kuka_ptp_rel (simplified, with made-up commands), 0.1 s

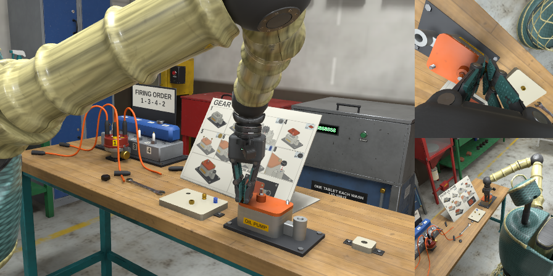R joints 141 54 30 120 -72 -64 17, 621 -332 94, 1 0 -100, -50 87 0, 8. Torso joints 545. Camera -68 -946 447, 66 72 -23, 74 -67 3

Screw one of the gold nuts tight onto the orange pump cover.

PTP_REL {A1 0.32, A2 -0.62, A3 -0.80, A4 -0.02, A5 0.33, A6 0.65, A7 11.04}
GRIP(0.0)
SET_torso({t1 1.3})
